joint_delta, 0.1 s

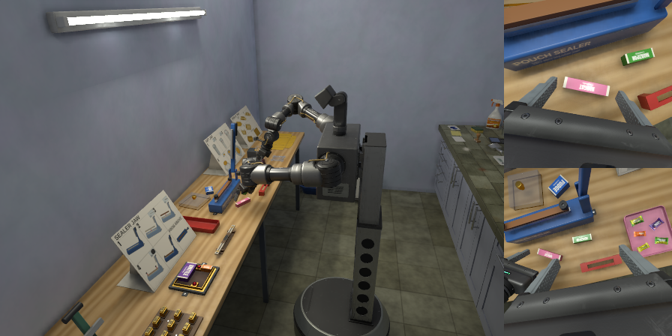R joints 112 41 -115 120 -67 -20 -11, 560 -280 202, 48 -2 -88, -4 -100 0, 110. L joints 81 -4 -100 73 -56 -28 -50, 604 -101 64, 44 -26 -86, -51 -86 0, 109. Torso joints 761. Base. Camera -58 1616 1076, 30 -86 -41, -95 -30 -6

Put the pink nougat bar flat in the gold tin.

R500500500499500500499500 L487491490471522504478501
